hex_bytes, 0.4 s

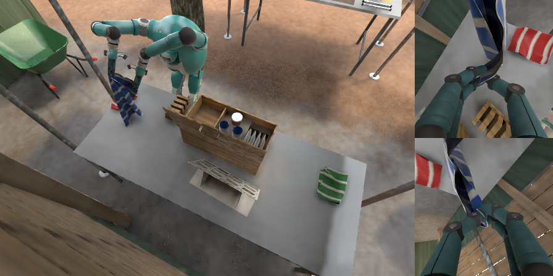R -626 948 1003, -28 79 -54, 34 -44 -83, 0, tips 0 -4 146, 12 2 146, -12 4 148. L -517 1076 1017, -47 80 -38, -15 36 92, 0, tips 0 4 145, 12 -3 146, -12 -4 147. Base. Camera 1382, -3 87 49, 100 3 0

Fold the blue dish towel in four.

7B77D9793871850B75FED8008008008008008008008008007D17926F679574E8DEFFB800800800800800800800800800800800800
